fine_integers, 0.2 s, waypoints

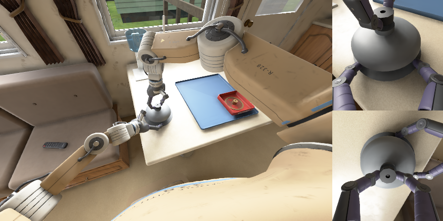R 493 -138 823, 1 0 -100, -21 98 0, 24, tips 0 -20 145, 0 21 145. L 457 -91 755, 47 -65 -60, -82 -57 -2, 102, tips 0 60 146, 0 -59 146. Base. Head -22 51. Camera 99 -28 1285, 58 -23 -78, -37 -93 0
49255,-13767,82322,-3239,31187,50,2428,0,-2020,14468,0,2068,14540,45726,-9136,75524,22109,-11693,11182,10240,0,6021,14575,0,-5879,14639,0,0,0,-3819,8912

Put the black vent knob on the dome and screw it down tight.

49150,-13822,82431,10976,29436,31,965,0,1700,12240,0,-3020,10842,45644,-8866,74576,22324,-11625,10762,9850,0,5724,14681,0,-5541,14731,39,73,-3,-3817,8912
